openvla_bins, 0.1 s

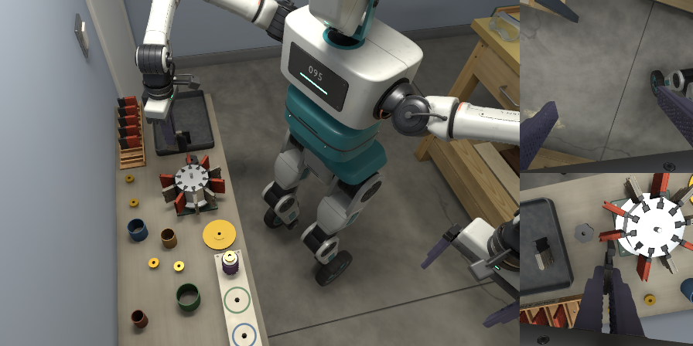R -244 -96 1030, -3 60 80, -10 79 -60, 8. L 374 221 706, -4 60 80, -62 -64 45, 128. Base. Camera 1812, 4 -60 -80

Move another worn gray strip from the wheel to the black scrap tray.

128 122 132 130 105 96 0 128 128 128 128 128 128 255 128 128 128
